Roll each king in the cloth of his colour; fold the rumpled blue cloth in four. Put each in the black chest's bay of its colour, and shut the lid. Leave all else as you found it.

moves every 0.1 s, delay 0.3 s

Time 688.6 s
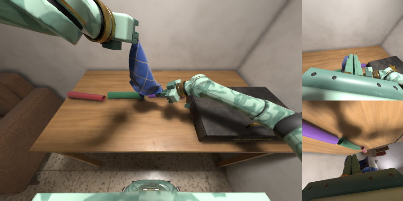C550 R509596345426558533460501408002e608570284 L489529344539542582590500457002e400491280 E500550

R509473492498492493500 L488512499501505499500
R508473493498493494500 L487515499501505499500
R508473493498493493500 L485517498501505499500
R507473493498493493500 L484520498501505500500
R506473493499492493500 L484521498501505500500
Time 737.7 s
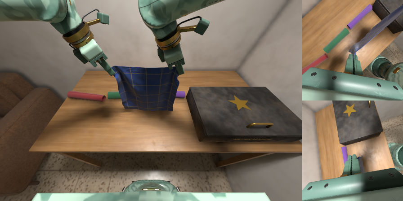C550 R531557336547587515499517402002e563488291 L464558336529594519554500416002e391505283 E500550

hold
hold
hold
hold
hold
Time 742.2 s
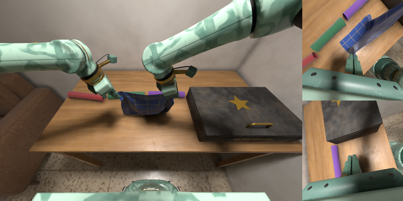C550 R531584328547587515499517401002e565501300 L465585328529594519554500416002e386523286 E500550

R500514484 L500514483
R500514483 L500515483e498503498
R500513484 L500514484e498502498
R500513485 L500513485e497506498
R499512487 L500512486
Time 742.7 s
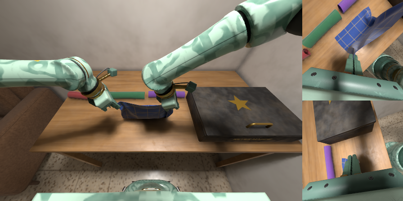C550 R531592319547587515499517402002e564503301 L465592319529594518554500416002e383526284 E500550

R500511487 L500511487
R500508489 L500508490
R500507490 L501506491
R500506493 L500505492
R500504494 L500505493
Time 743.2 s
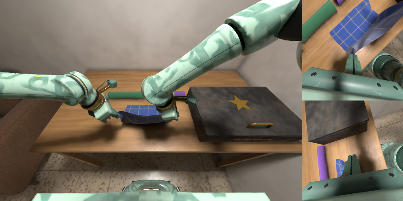C550 R531598312547587515499517401002e561505302 L464599312529594518554500416002e382529283 E500550

R500502496
hold
hold
hold
hold
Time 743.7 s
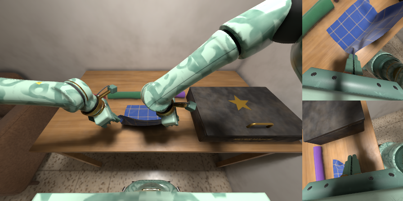C550 R531600309547587514499517401002e560506302 L464601309529594518554500416002e381530283 E500550

hold
hold
R500493506 L500493506
R500487512 L500487512
R501484515 L500484514
R501484515 L501483514
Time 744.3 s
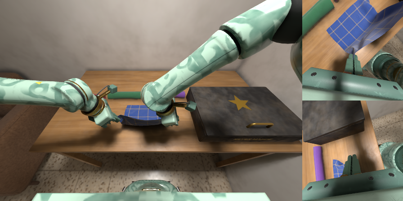C550 R531600309547587514499517401002e560506302 L464601309529594518554500416002e381530283 E500550

R500484514 L500483515
R500484515 L500484515
R500484515 L500485515
R500484515 L500484515
R500484515 L500484514
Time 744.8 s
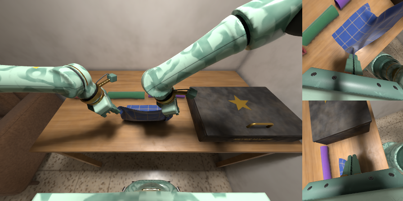C550 R531593316547587514499517401002e563503301 L465593316529594518554500416002e382526283 E500550

R500484515 L501484514
R501485515 L501484515
R501485515 L500485515
R500485514 L500485514
R500485514 L500485514e506492504
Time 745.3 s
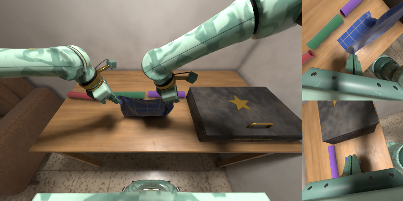C550 R531584326547587514499517401002e565500299 L465584325529594518554500416002e385522285 E500550

R500485514 L500485514e506490502
R500485515 L500485515
R500485515 L500485515
R500486514 L500485514
R500491508 L500491508
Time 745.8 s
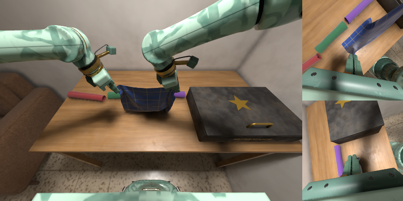C550 R531577333547587514499517401002e565499298 L465577333529594518553500416002e387519286 E500550

hold
R500499500 L500499500
hold
hold
hold
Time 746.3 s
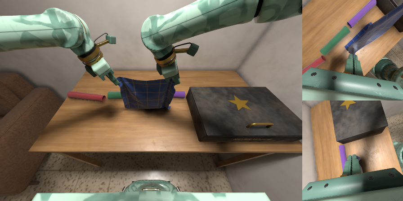C550 R531572338547587515499517401002e564498298 L465572338529594518553500415002e390517288 E500550

hold
L500500499
hold
hold
hold
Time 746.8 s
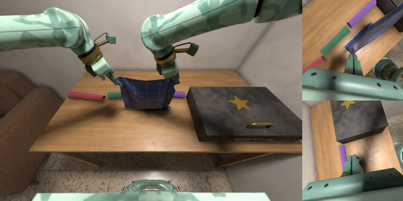C550 R531572338547587515499517401002e564498298 L465572338529594518554500416002e390517288 E500550

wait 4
R499500496501496497500 L498500496
R498501494501493494500 L496501493
R498502492501492493500 L494502492
R498502492501492493500 L495503492
R498502492501492493500 L496503491
R497503492500492494500 L496503491
R496504490500495496500 L495504491
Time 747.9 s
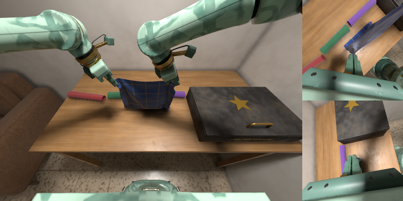C550 R530572336552583520510518402002e561497298 L463573336529594519554500416002e387518286 E500550

R496505490 L495505490
R496505490 L496506490
R497506489 L497506490
R497507489 L497507489
R496507489 L496507489
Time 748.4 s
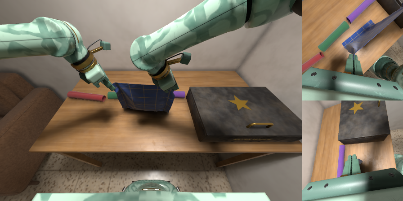C550 R529574332556579525519517403002e558497297 L461575332529594519553500416002e384519283 E500550

R496508489 L496508489
R496508489 L496508488
R496509488 L496509487
R496509487 L496510487
R495511486 L496511486
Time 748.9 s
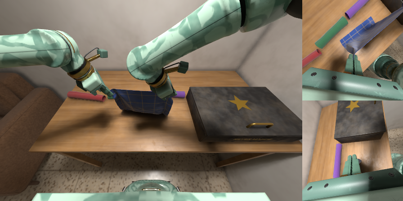C550 R527578327556579525519517403002e555497297 L459579326529594519554500416002e381521280 E500550

R495512486 L496511486
R496512486 L496512486e495502493
R497512486 L496512486e495504493
R497512486 L497511486e494507493
R497511487 L497511487e495508494
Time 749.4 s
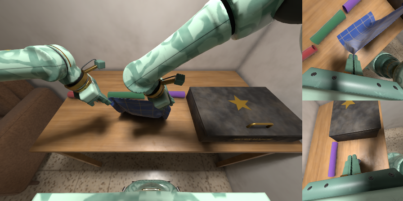C550 R524585319556579525519517403002e550499298 L456585319529594519554500416002e377525276 E500550

R497511487 L497511488e497505495
R498511487 L498511487
R499510488 L498511488
R499511488 L499511489
R498511489 L499510489
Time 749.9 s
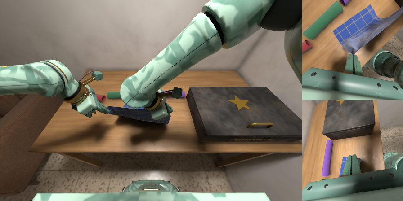C550 R522590313557579525519517403002e547501298 L455591313529594519554500416002e374527273 E500550

R499510489 L499510489
R499510489 L499511488
R500509490 L500510489
R500506494 L500505494
R500502497
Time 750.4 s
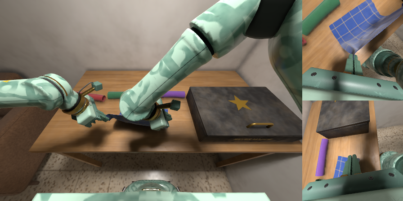C550 R522596307557578525519517403002e543503298 L454597307529594519554500416002e373531270 E500550

hold
hold
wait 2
R501500504e504504503 L501500507
R501501508 L502501515
R502502510 L503502519
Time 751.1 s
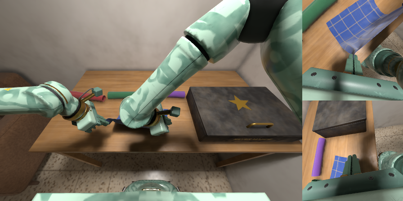C550 R522599304557579525519517403002e541505299 L454599304529594518554500416002e372532270 E500550

R502502509 L502502519
R502502509 L502502518
R502503509 L502503516
R502504510 L502503517
R501504510 L502503517
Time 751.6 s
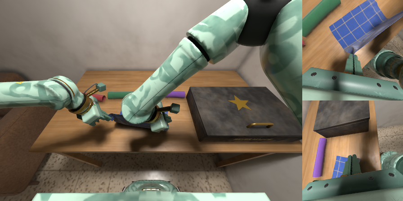C550 R522599308556579525519517403002e543507300 L454600311529594518554500416002e374532274 E500550

R501504510501499500500 L502504516
R502505510 L502505515
R502506511 L502506515
R502507511 L502506515e506500508
R502507511 L502508514e509500510
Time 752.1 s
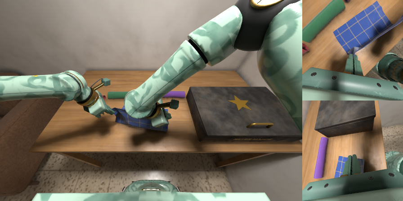C550 R523602313556579525519517403002e545509301 L456602320529594518554500416002e378532279 E500550

R502507511 L503508513
R502508511 L502508513
R502508511 L502508513
R502509511500501501500 L502508513
R502509512499503501500 L503508513500499500500
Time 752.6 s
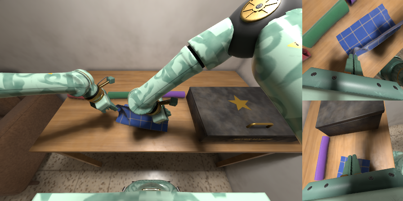C550 R524606319556578526520518404002e546514304 L457607328529594518554500416002e382534284 E500550

R502508512499503502500 L502507513500498500500
R502508512500503502500e511517506 L502508512
R502509512500503501500e511520506 L502509512501499500500
R502510512499503501500e509519505 L503509512501498500500
R502509512499503501500e505514503 L502509511
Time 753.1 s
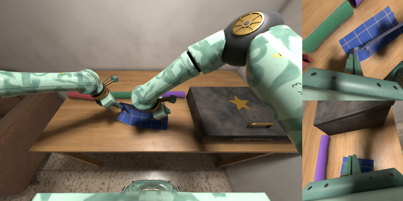C550 R525610326556580523516517403002e548519305 L458611336529594518555500416002e386536288 E500550

R502509511500503502500 L502509511500499500500
R501510511500503502500 L502509511500498500500
R501511511499504502500 L502511511
R501512511499504502500 L502512511500498500500
R502512511500504502500 L502511511
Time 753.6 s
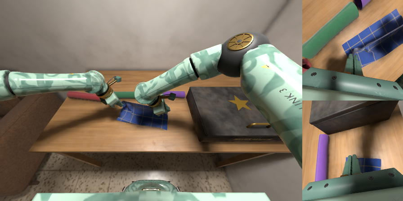C550 R526616333555582518509516402002e552529308 L459617343528594520557500418002e391540292 E500550

R502511509500504502500 L503511509501498500500
R501510507499504502500e502516501 L502510508501498500500
R500509506e503518501 L501509506
R501509505e502515500 L501508505
R501508504e500511500 L501508505
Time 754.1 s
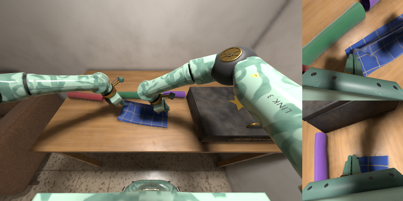C550 R527622339553584512501514401002e552537308 L460623348527594521560500420002e395544295 E500550

R501507504 L501507503
R501507503 L501507502
R500506502 L500505502
L500503501
hold
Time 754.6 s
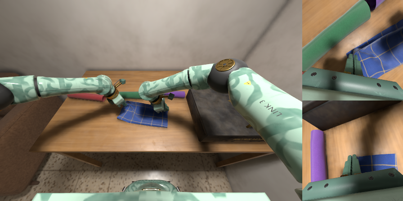C550 R527627342553584511499514401002e553543308 L461628351527594521561500420002e397546296 E500550

hold
hold
hold
R500494496 L499493495
R499488492 L499486491
R499484490 L498483489
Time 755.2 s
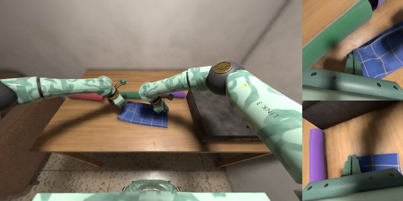C550 R527628342553584512500514401002e552544308 L461629352527594521561500421002e398547297 E500550

R498483489 L498483488
R498484488 L498484488
R498484488 L498484487e491487494
R499484487500501500500 L498485486
R499483486 L498484485
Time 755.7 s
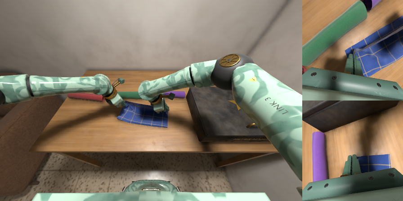C550 R526623338553584512500514401002e554538309 L460623348527594521561501421002e394543294 E500550

R498483484 L498484484
R497483484 L498484483
R497485483 L498485483
R498486483 L497485484
R498487483 L497487483
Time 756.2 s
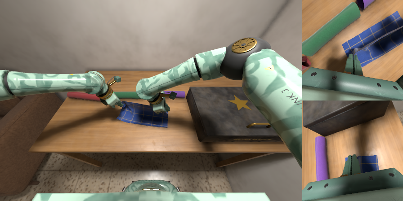C550 R525614331553584512499514401002e555529308 L459614340527594521561500420002e389538290 E500550

R498488483 L498489483
R497491483 L498491483
R497492482 L498492482
R497493481 L497493481
R497493481 L497493480
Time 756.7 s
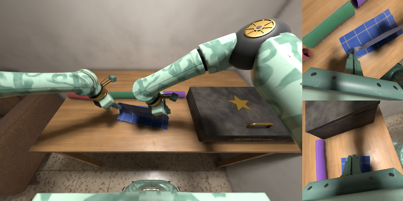C550 R524606322553584512499514401002e554520307 L458607330527594521561500420002e383534285 E500550

R497494482 L498494481
R498495484 L498495484
R499496488 L498497488
R499497492 L499498492
R499500498 L500500498
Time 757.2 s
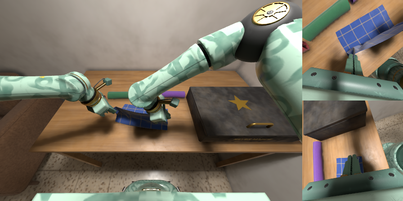C550 R522603313553584512499514401002e553516305 L456604322527594521561500420002e379533280 E500550

R501502503 L501502502
R502505507 L501504507
R502506511 L502506510e504499506
R502508513 L502507513
R502509514 L502508515
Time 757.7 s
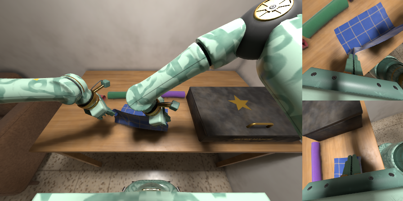C550 R522603310553584511499514401002e552516305 L456604319527594521560500420002e378533279 E500550

R503509515 L503509514
R503509515 L503509514
R503510515 L502510514
R502511514 L502511514
R502512515 L502512514
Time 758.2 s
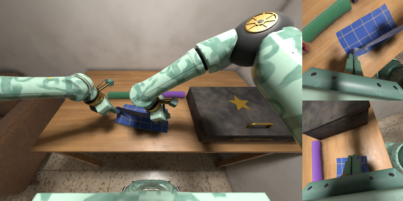C550 R523607317553584511499514401002e553520306 L457608326527594521561500420002e381534283 E500550

R502512515 L503512514
R503512515 L503512514
R502512514 L502512513
R502512512 L502511511
R502511510 L502510510
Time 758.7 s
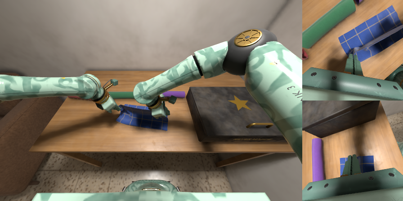C550 R524613325553584511499514401002e554527308 L458614333527594521560500420002e385537287 E500550

R502511509 L501511510
R502511509 L501511509
R501511508 L501510507
R501509507 L502509506
R501508506 L501508506
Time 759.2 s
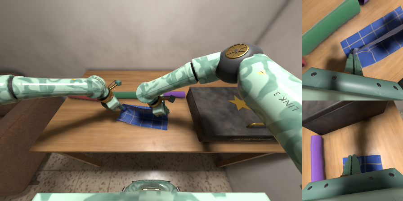C550 R525620332553584511499514401002e554533308 L459620340527594521561500420002e389541291 E500550

R501508505 L501508505
R501508505 L501507504
R501508504 L501508503
R500507503 L500507503e504501503
R500506502 L500506502
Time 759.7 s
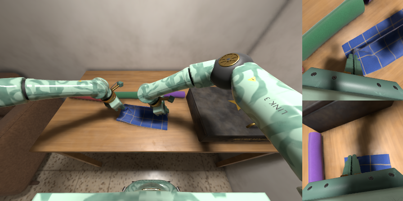C550 R526625336553584511499514401002e553539308 L460626344527594521561500421002e392544293 E500550

hold
L500501500
hold
R500501500
hold
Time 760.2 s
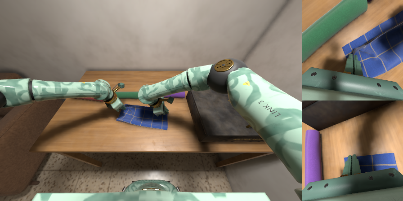C550 R526628338553584511499514401002e552542308 L460629345527594521561500421002e394546294 E500550

hold
R501500500500500500512 L501500499500500500512
hold
hold
L500499500
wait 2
